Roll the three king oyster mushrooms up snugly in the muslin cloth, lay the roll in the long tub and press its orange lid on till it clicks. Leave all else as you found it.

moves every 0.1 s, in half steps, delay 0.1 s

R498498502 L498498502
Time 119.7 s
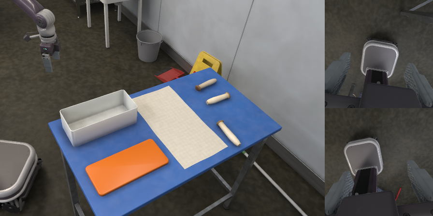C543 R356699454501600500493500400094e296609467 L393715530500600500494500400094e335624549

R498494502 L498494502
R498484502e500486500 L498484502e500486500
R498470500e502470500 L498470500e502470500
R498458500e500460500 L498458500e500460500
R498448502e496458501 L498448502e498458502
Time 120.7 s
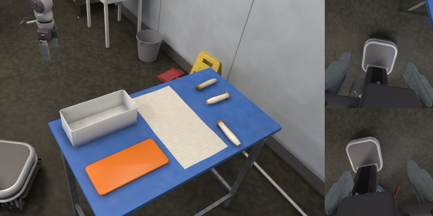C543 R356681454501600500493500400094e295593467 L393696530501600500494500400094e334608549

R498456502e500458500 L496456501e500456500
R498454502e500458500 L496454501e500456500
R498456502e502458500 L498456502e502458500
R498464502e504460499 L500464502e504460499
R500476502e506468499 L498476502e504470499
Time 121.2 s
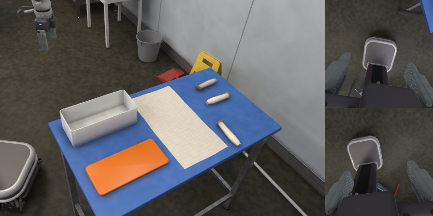C543 R356670454501600500493500400094e295581467 L393685530500600500494500400094e334596549

Re504484499 Le502486498
hold
L498498500
hold
hold
hold
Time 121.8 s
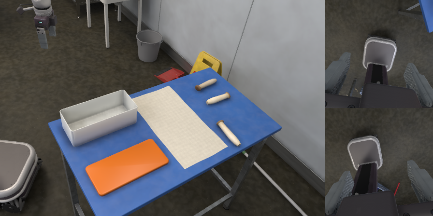C543 R356668454501600500493500400094e296577467 L393683530500600500494500400094e335592549

B503503497
B507508493
R500498502 B512514488
B517519483
B522524479
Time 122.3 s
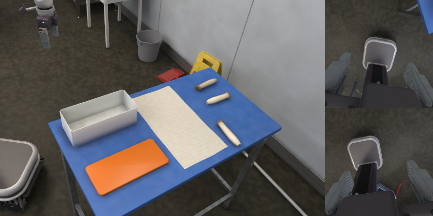C543 R357668455501600500491500400094e298577469 L397683530501600500491501400094e338592551

B526528475
R502498502 B531532470
B535537466
B538540463
B540543461
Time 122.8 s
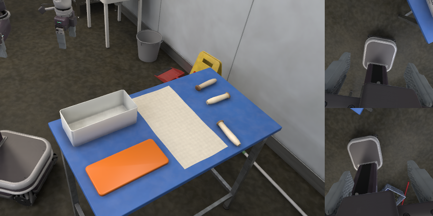C543 R368668462501600500480500402094e309577482 L415683533501600500480500402094e358592559

B543546458
B546548456
B548549454
B549550453
B549551453
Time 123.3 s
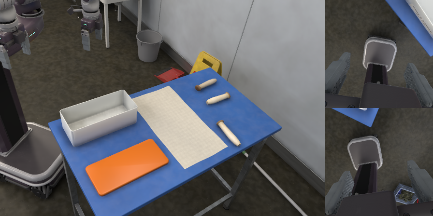C543 R385667471501600500464500407094e330577499 L444683532501600500464500407094e390592567

B549552453
B549551453
B549550453
B547549455
B545547457
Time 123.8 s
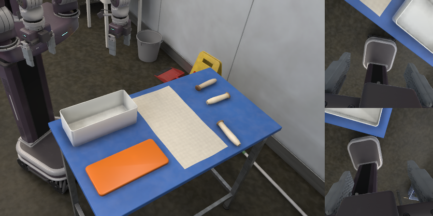C543 R405667476501600500448500415094e356577514 L474683526500600500448500415094e427592570

B542544459
B539541462
B536538465
B532534469
B528530472
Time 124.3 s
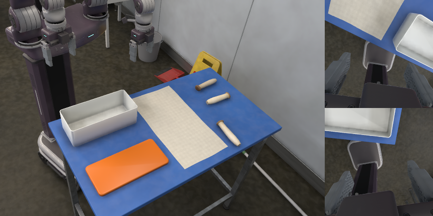C543 R422667478500600500436500423094e379577523 L497683518500600500436500423094e458592567

B524526476
B519521481
B514516486
B510511491
B505506495
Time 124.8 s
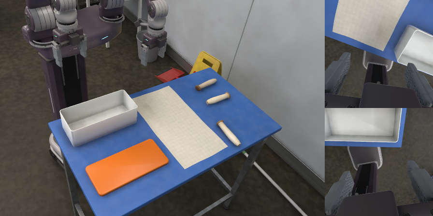C543 R431667478500600500430500428094e392577527 L508683512500600500430500428094e475592564

B504503497
B510506495
B520512490
B529519484
B538524480
